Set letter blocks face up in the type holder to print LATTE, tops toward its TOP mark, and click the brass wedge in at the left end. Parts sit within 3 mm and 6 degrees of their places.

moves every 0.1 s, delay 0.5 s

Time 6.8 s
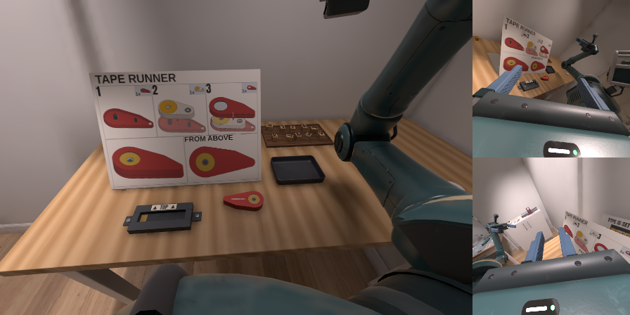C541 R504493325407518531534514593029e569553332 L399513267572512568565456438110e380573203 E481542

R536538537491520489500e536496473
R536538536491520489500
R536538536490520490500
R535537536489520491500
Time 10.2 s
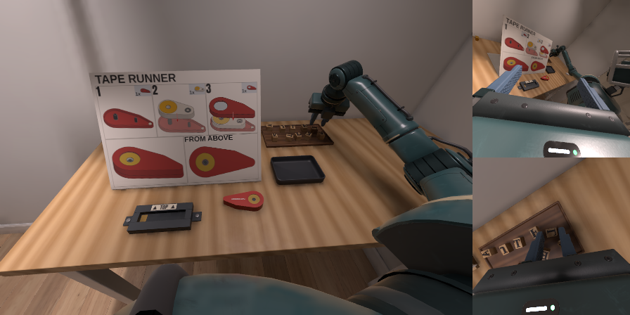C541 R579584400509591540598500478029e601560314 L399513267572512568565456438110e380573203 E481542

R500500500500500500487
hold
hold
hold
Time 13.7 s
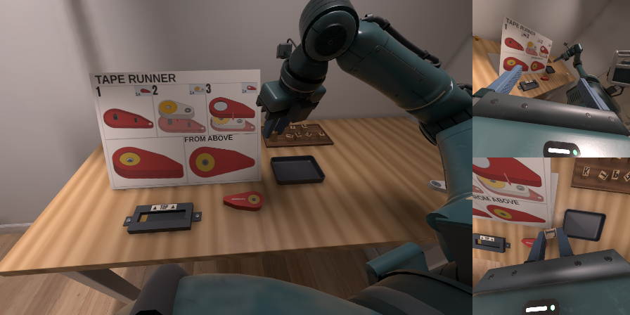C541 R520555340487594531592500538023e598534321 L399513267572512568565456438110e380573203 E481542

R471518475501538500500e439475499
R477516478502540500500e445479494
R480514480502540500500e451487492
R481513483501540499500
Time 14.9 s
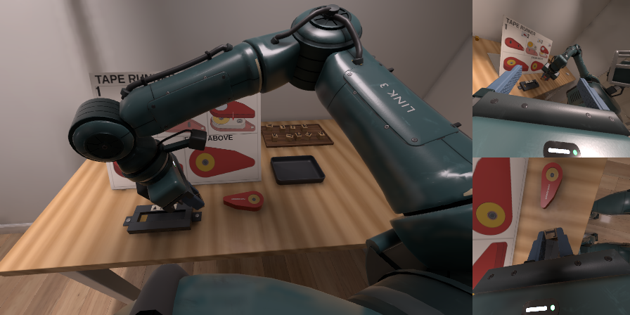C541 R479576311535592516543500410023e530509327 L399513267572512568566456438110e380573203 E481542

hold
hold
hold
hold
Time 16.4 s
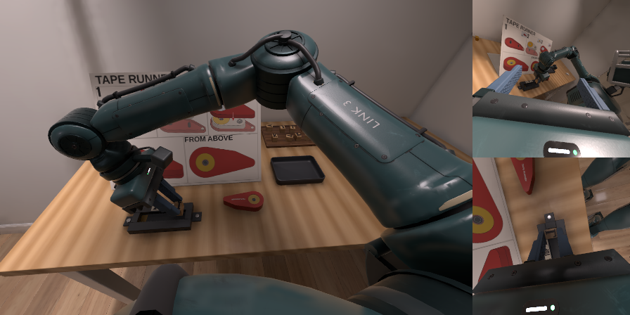C541 R468582311541591503507500400023e517515323 L399513267572512568565456438110e380573203 E481542

hold
R500501500
hold
hold
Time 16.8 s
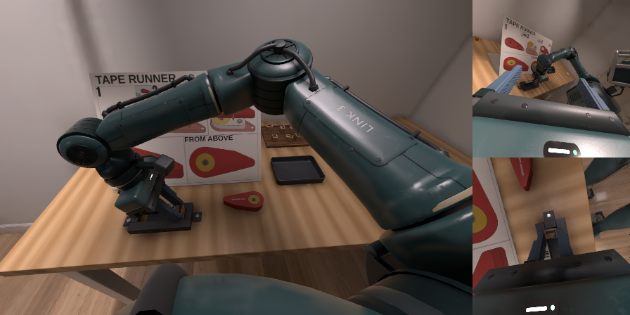C541 R468587311541591503507500400023e517518323 L399513267572512568565456438110e380573203 E481542

R500500500500500500510
R500500500500500500507
hold
hold
hold
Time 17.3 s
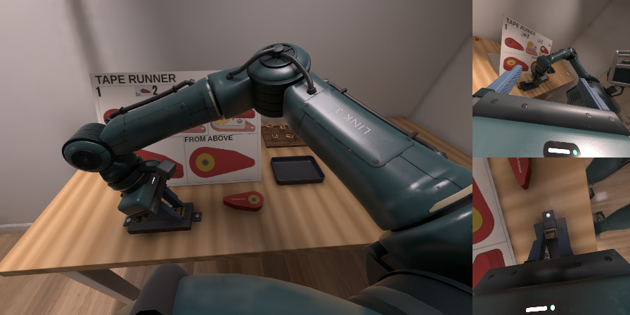C541 R468588311541591503507500400023e517519324 L399513267572512568565456438110e380573203 E481542

hold
R500496500
R501490500
R502482500500499501500e505487499
R506477500500498501503e508483499
R516474500500494501500
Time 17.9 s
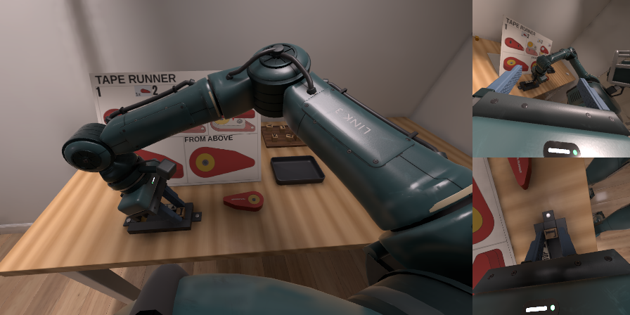C541 R468588311541591503507500400030e517519324 L399513267572512568565456438110e380573203 E481542

R527474501499490502500
R538475508499485502500
R546477516500481502500e551483509
R550482522500481501500e557487508
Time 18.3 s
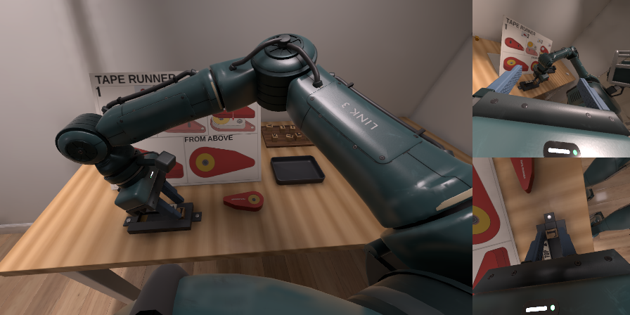C541 R469583311540592503508500400030e518516323 L399513267572512568565456438110e380573203 E481542

R552487524500482500500e559493505
R553491526500483500500e562500502
R552493526500484500500e563504498
R552495527499484500500e564508493
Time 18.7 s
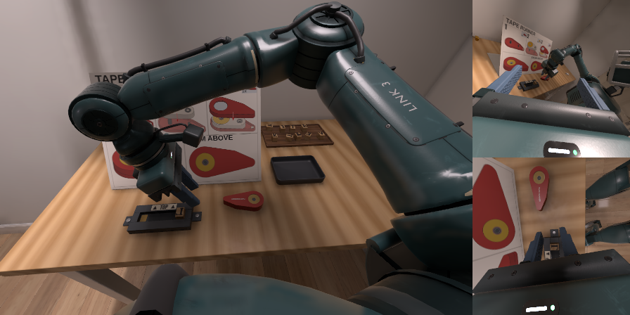C541 R482572313536593509526500403033e530508326 L399513267572512568565456438110e380573203 E481542

R551497528499484500500e564511488
R551498530500484500500e563514483
R550499532500483500500e561517478
R547501534500482500500
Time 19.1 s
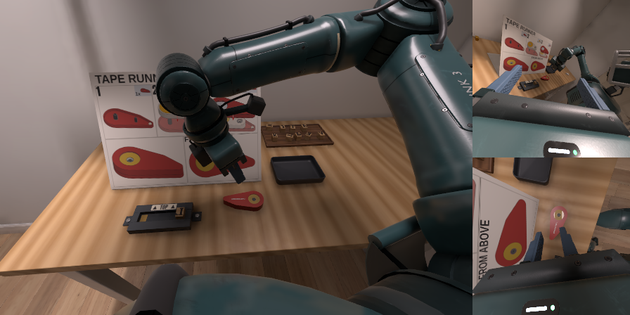C541 R504566324531593519550501413033e556505329 L399513267572512568565456438110e380573203 E481542

R544502537500482500500
R540503541499480501500
R535505545499478501500
R526507550499477500500
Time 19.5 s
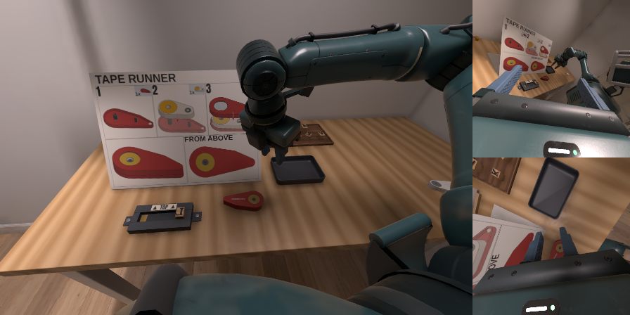C541 R527565336525594524569500428033e584510324 L399513267572512568565456438110e380573203 E481542

R516509554499477500500e503505498
R502511556499479500500
R491512556499481501500
R481515554499485501500
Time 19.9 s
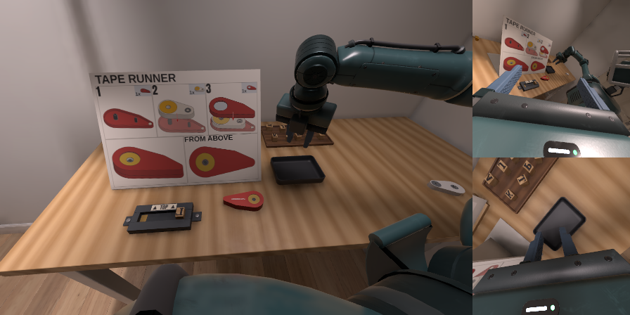C541 R545566352516595528587500450033e605519313 L399513267572512568565456438110e380573203 E481542

R475516553499489501500
R471518549499495500500e454499531
R470520545499500500500
R476517534500502500500
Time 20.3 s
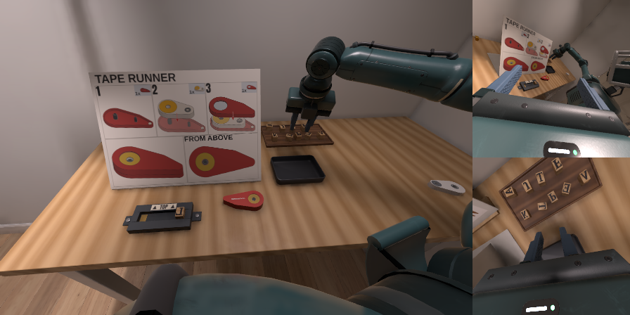C541 R551570375506595530598500480033e608522312 L399512267572512568566456438110e380573203 E481542

R483513522500503501500
R490506511
R495502504
R498500501500500500500
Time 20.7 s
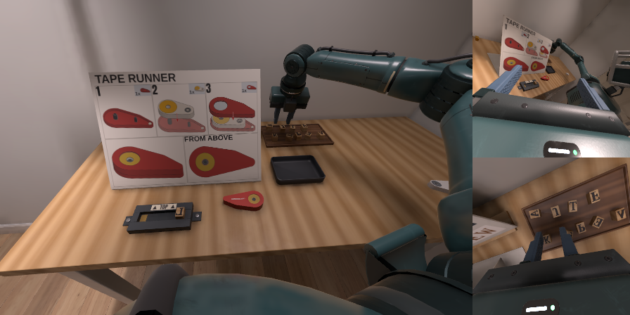C541 R542578396503596528600499493033e592523324 L399513267572512568566456438110e380573203 E481542

hold
hold
hold
hold
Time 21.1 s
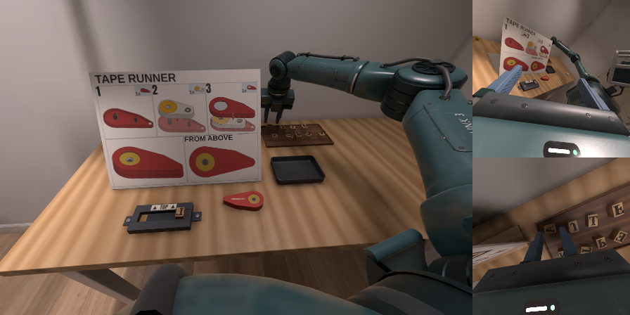C541 R536582405503596527599500490033e580525330 L399513267572512568566456438110e380573203 E481542

hold
R499501501
R499502502
R499504502
R499509501501500500500
R499513501
R500513500
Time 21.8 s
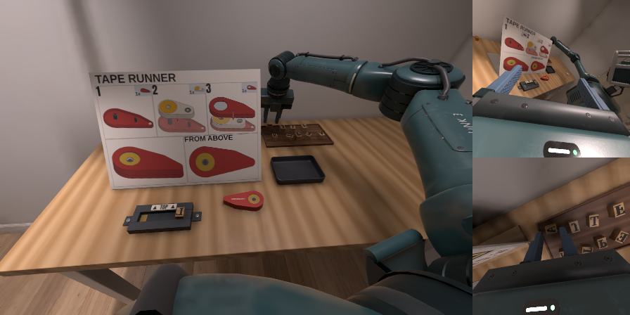C541 R536582405503596527599500489033e579525330 L399513267572512568565456438110e380573203 E481542

R500510500
R500506500
R500502500
hold
